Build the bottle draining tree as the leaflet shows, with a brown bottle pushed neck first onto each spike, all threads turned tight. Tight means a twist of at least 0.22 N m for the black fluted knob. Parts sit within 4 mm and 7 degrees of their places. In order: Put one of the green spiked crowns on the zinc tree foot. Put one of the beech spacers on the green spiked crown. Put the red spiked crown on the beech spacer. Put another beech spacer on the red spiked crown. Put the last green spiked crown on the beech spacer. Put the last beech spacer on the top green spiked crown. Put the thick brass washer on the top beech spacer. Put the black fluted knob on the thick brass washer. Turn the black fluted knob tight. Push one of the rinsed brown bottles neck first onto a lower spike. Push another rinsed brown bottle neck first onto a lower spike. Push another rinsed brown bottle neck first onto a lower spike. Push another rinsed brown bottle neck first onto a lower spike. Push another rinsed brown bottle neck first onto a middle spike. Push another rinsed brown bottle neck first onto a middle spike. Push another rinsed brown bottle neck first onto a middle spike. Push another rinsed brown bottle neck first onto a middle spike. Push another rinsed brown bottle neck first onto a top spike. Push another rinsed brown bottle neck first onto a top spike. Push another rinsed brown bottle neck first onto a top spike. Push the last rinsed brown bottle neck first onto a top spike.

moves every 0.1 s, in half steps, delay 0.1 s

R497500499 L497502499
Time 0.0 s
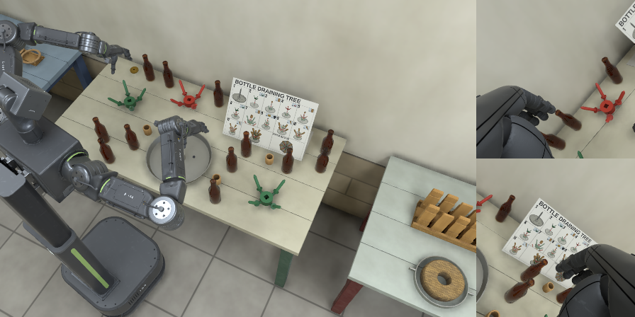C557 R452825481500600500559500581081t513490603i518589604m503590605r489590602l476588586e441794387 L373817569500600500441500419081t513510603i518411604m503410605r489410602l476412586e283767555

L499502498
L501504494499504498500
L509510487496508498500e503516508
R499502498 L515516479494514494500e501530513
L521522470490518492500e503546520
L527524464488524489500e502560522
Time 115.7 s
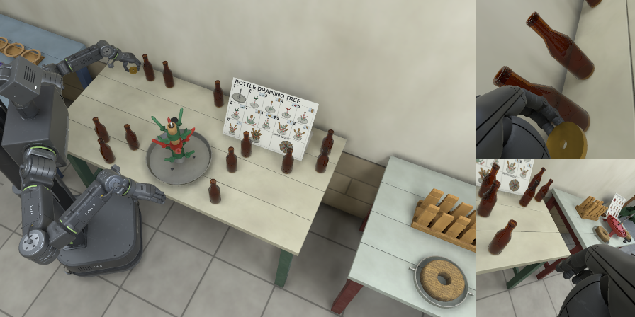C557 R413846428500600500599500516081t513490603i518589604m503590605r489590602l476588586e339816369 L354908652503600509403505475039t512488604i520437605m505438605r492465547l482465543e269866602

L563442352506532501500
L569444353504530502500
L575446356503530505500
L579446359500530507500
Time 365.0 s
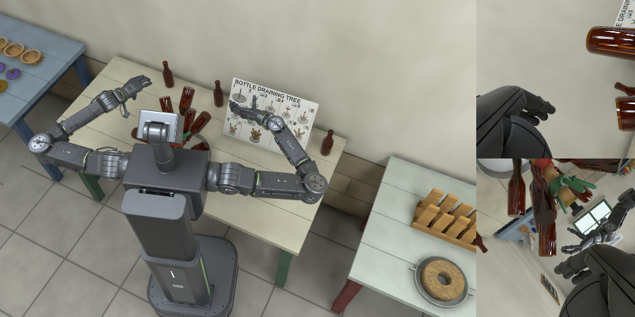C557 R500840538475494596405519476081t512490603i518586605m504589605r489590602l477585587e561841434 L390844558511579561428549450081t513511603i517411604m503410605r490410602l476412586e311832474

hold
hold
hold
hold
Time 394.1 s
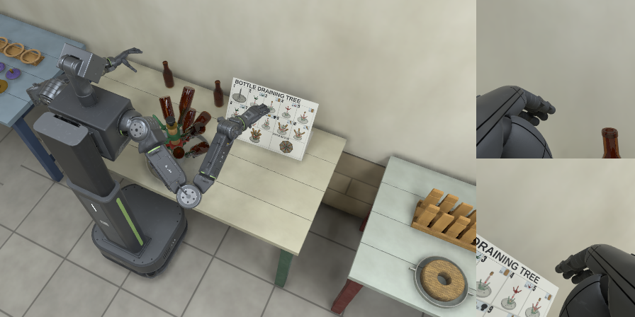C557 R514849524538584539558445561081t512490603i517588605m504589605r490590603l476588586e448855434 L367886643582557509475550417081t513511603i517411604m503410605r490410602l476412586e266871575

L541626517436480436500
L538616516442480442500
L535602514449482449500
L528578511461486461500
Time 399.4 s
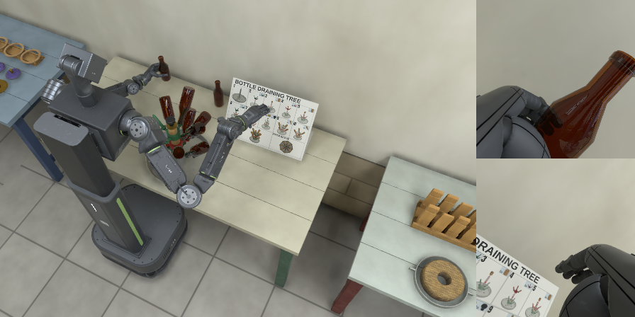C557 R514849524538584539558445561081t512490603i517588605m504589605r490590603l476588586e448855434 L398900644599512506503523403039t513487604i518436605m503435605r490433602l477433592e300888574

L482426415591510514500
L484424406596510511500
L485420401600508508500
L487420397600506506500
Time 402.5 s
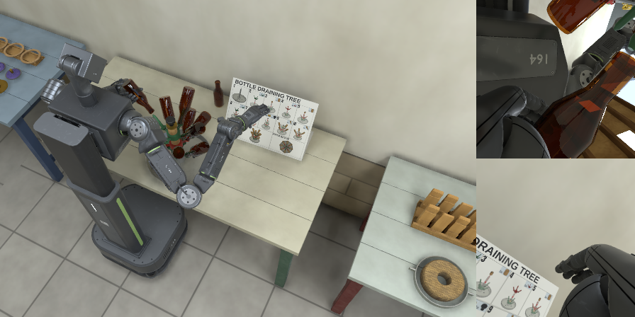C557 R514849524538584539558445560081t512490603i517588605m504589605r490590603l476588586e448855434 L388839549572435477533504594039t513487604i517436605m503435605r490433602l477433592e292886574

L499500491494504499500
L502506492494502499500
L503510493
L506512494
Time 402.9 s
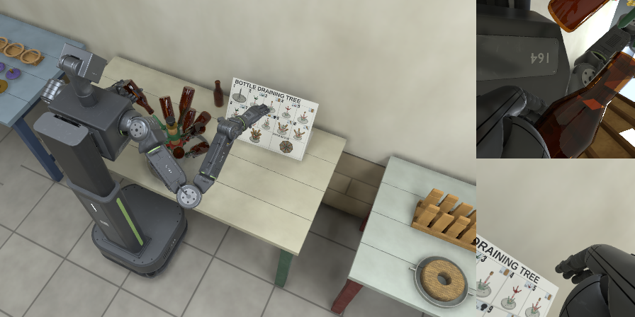C557 R514849524538584539558445560081t512490603i517588605m504589605r490590603l476588586e448855434 L388839548572434478535506593039t513487604i517436605m503435605r490433602l477433592e293887573

L506512494
L506514494
L506514494
L507514496
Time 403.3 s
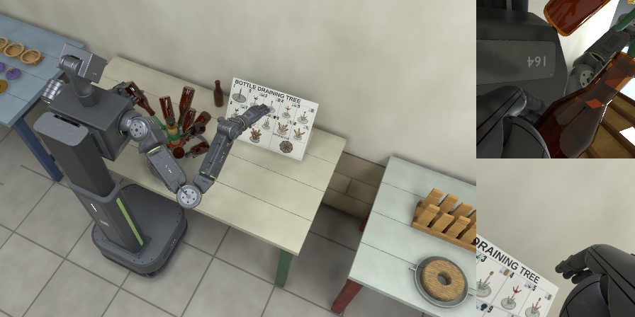C557 R514849524538584539558445560081t512490603i517588605m504589605r490590603l476588586e448855434 L389841547571433478535507593039t513487604i517436605m503435605r490433602l477433592e294887572

L507514496
L507512496
L505510497
hold
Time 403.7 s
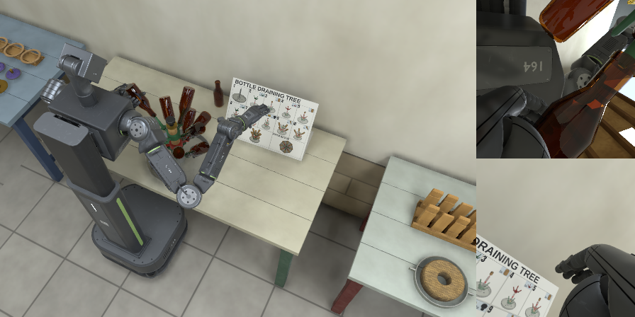C557 R514849524538584539558445561081t512490603i517588605m504589605r490590603l476588586e448855434 L391843546571434478535507593039t513487604i517436605m503435605r490433602l477433592e295888571

hold
hold
L499504498
L509520492
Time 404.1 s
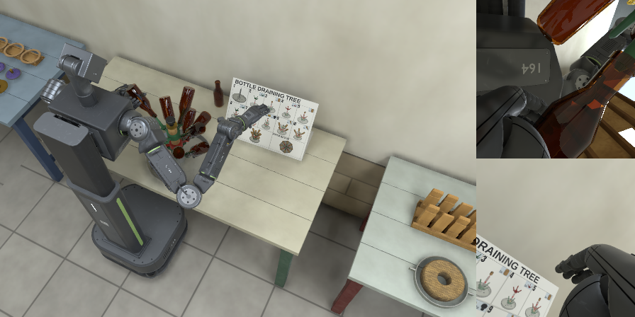C557 R514849524538584539558445561081t512490603i517588605m504589605r490590603l476588586e448855434 L391844546572434478535507593039t513487604i517436605m503435605r490433602l477433592e295888571

L520538487
L532554480
L536562478
L532554480
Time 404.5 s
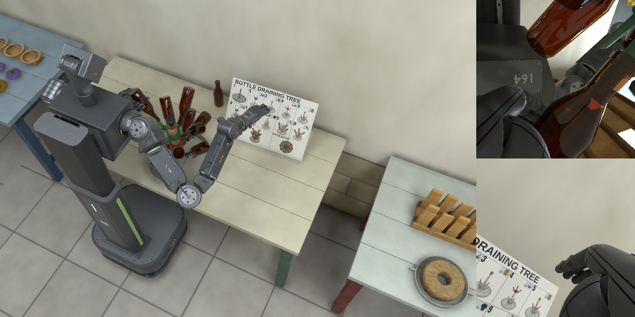C557 R514849524538584539558445560081t512490603i517588605m504589605r490590603l476588586e448855434 L395850544571433478535507593039t513487604i517436605m503435605r490433602l477433592e297890569

L523542483
L512526490
hold
hold
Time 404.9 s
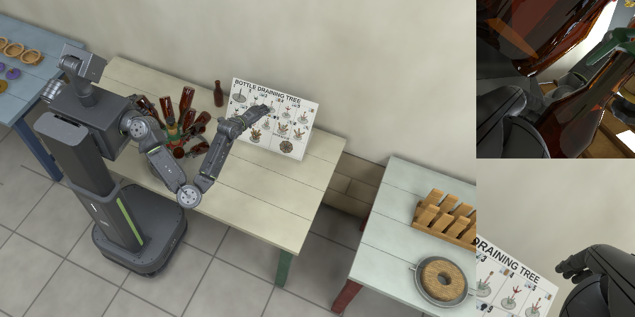C557 R514849524538584539558445561081t512490603i517588605m504589605r490590603l476588586e448855434 L399857542571433478535507593039t513487604i517436605m503435605r490433602l477433592e301892566

hold
L500502500i501519495r499505500l500503500
Lt499472492i500515497m500509498r500504500l500502500
Lt499489498i500506499m500503499r500501500l500501500
L498504501t500501500i499500500m500499500r501500500l500499500
Lt500501500i500499500r501499500
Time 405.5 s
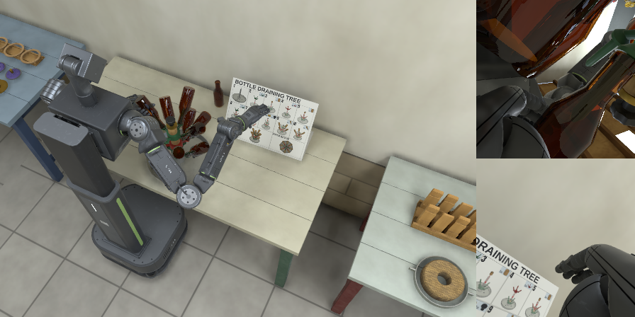C557 R514849524538584539558445560081t512490603i517588605m504589605r490590603l476588586e448855434 L399857541571434478535507593040t512488604i518435605m503435605r489433602l476433592e301892566

L496504500t500501500i500498500m500498500r500498500l501498500
L496504500t500501500i500497500m500497500r500497500l501497500
L494506501t500505500i500495500m500495500r500494500l500495500
L484516505t500509500i500490500m500490500r500490500l500493500
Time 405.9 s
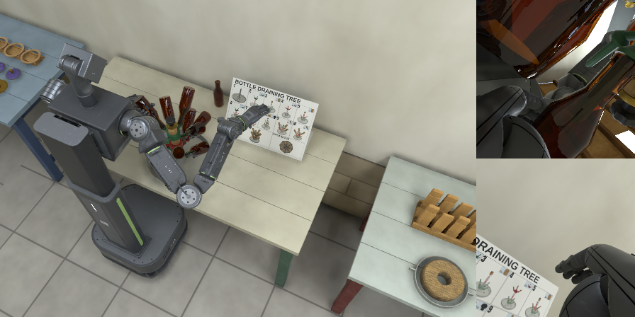C557 R514849524538584539558445560081t512490603i517588605m504589605r490590603l476588586e448855434 L398857542572434478535507593044t512490604i518433605m503432605r490431602l477430592e301892566

L470528509t500513500i500486500m500485500r500487500l500490498
L450546517497500502500t500516500i500484500m500482500r500483500l501489496
L436560526494498506500t501514499i500487499l500491496
L440560535482496516500i500492499l500493496
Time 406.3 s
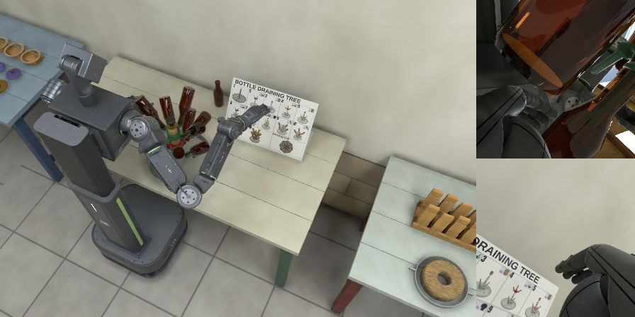C557 R514849524538584539558445560081t512490603i517588605m504589605r490590603l476588586e448855434 L393862544572434479535508593077t512505604i518416606m503415605r490414603l477419589e297892565

L452552544469492526500l499495497
L466546559451490538500
L473542574435488548500
L476544590424488552500
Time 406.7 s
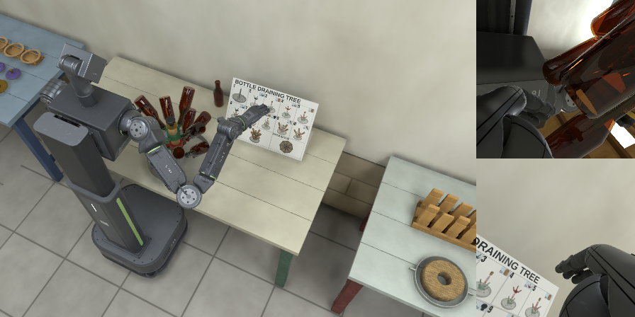C557 R514849524538584539558445560081t512490603i517588605m504589605r490590603l476588586e448855434 L386871552583444494528531591081t513511603i518412605m503411605r490410602l477415587e286890562

L478544604414490551500m500499500
L479546617408490546500
L480546626405490541500
L480546630403492533500
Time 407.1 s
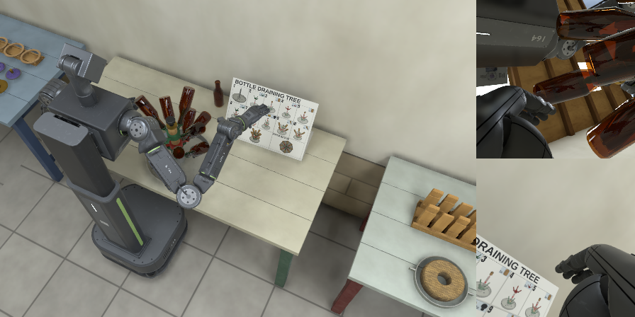C557 R514849524538584539558445560081t512490603i517588605m504589605r490590603l476588586e448855434 L383879570595473518508574566081t513511603i518413605m503410605r490410602l477415587e276887559

L478544634399492528500
L477544637397492520500
L477544637395492514500
L477544637394492505500e499494513
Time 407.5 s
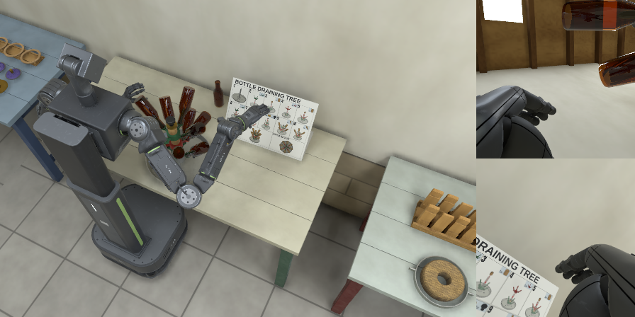C557 R514849524538584539558445560081t512490603i517588605m504589605r490590603l476588586e448855434 L380886592596503528493598516081t513511603i518413605m503410605r490410602l477415587e272885558

L477544637395492498500
L476544635396490492500
L477544633397490487500
L477542630398488481500
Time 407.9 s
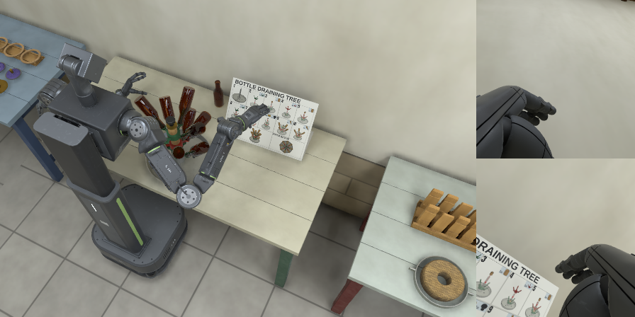C557 R514849524538584539558445561081t512490603i517588605m504589605r490590603l476588586e448855434 L376894615595518525494591458081t513511603i518413605m503410605r490410602l477415587e273884561

L480542626398488477500
L482540622399488471500
L483540617402486467500
L488536609409486465500
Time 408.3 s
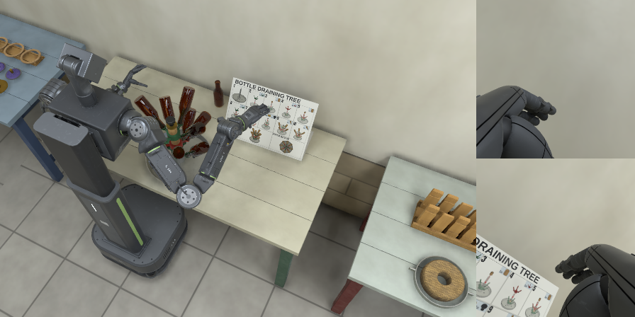C557 R514849524538584539558445560081t512490603i517588605m504589605r490590603l476588586e448855434 L373901635596518519507553416081t513511603i518413605m503410605r490410602l477415587e276884565

L493530599417486465500
L497522578434488470500
L499516555451492479500
L500510533471494488500
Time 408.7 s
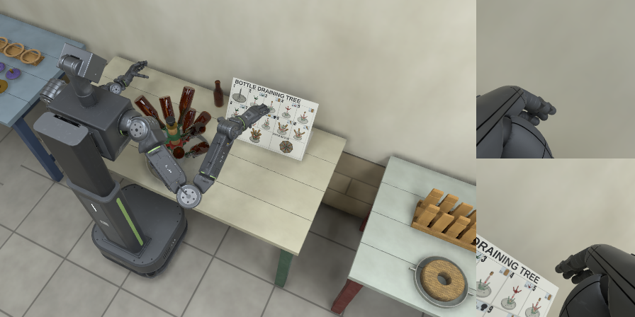C557 R514849524538584539558445561081t512490603i517588605m504589605r490590603l476588586e448855434 L372905650598509520519509402081t513511603i518413605m503410605r490410602l477415587e283885569

hold
hold
hold
hold
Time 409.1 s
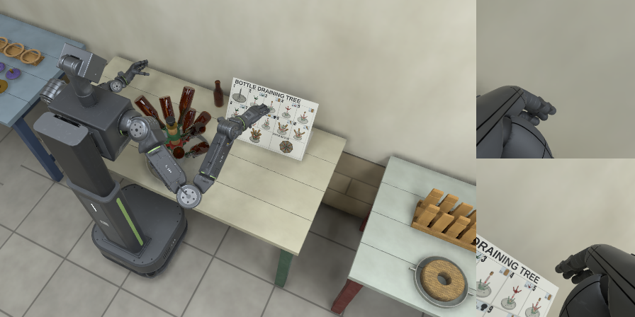C557 R514849524538584539558445561081t512490603i517588605m504589605r490590603l476588586e448855434 L372905653598507521521499402081t513511603i518413605m503410605r490410602l477415587e285886569

hold
B500495494
B498483480
B496469462
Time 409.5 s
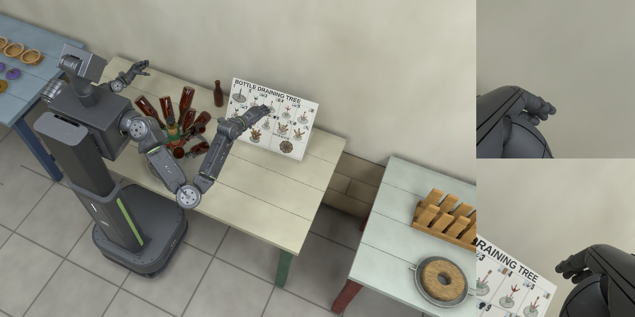C557 R515848522539584539558445560081t512490603i517588605m504589605r490590603l476588586e449855433 L375906653598507520520499402081t513511603i518413605m503410605r490410602l477415587e287887569

B494458448
B493450439
B493448436
B494451440
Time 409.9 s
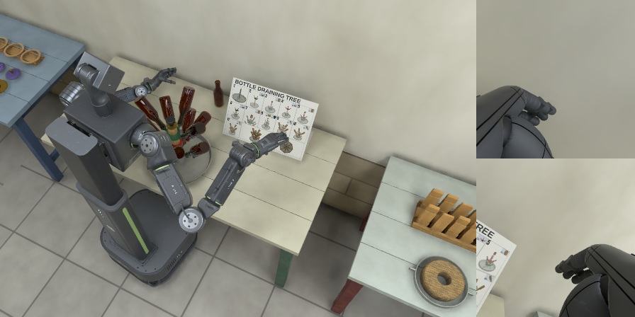C557 R533849483544584532568445550081t512490603i517588605m504589605r490590603l476588586e452855410 L416905635600507504504500400081t513511603i518413605m503410605r490410602l477415587e312887567

B495459449
B496471464
B498485481
hold
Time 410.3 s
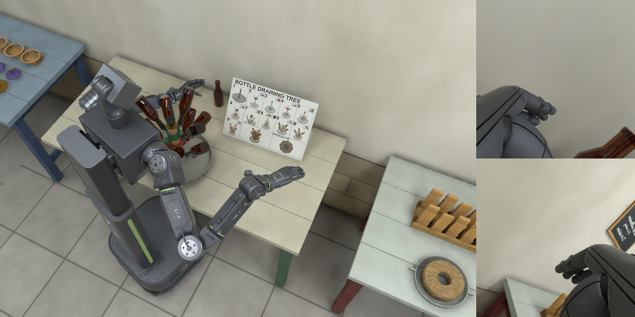C557 R544850449548584526574445540081t512490603i517588605m504589605r490590603l476588586e453855385 L447905616599507491491500400081t513511603i518413605m503410605r490410602l477415587e338887562

hold
hold
hold
hold
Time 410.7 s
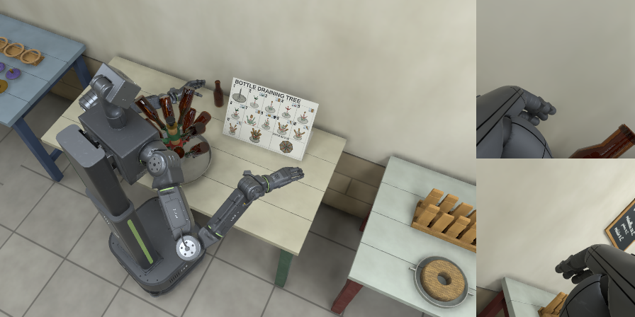C557 R543849449548584526574445540081t512490603i517588605m504589605r490590603l476588586e453855383 L447906616599507490490500400081t513511603i518413605m503410605r490410602l477415587e339887562

hold
hold
hold
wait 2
L505484497499502498500
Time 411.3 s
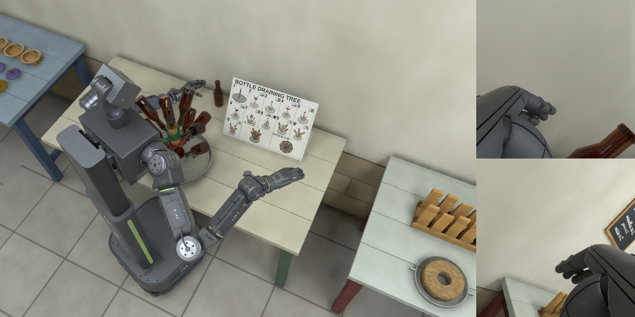C557 R543849449548584526574445540081t512490603i517588605m504589605r490590603l476588586e453855383 L447906616599507490490500400081t513511603i518413605m503410605r490410602l477415587e339887562

L515466493498504497500
L522444486496506493500
L527434483495508492500
L520442483496508493500
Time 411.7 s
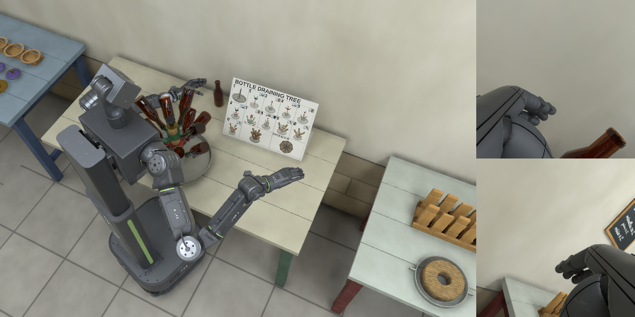C557 R543849449548584526574445540081t512490603i517588605m504589605r490590603l476588586e453855383 L449901615599506488488499401081t513511603i518413605m503410605r490410602l477415587e341889559

L511462484497508495500
L501492490
L493522497
L484558508501498502500
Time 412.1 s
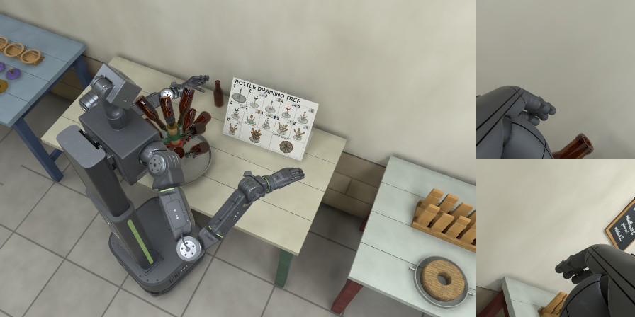C557 R543849449548584526574445540081t512490603i517588605m504589605r490590603l476588586e453855383 L452893612599502484484497401081t513511603i518413605m503410605r490410602l477415587e345892553

L475588516503494505500
L468600520504492507500
L473598517506492506500
L481578512506494506500
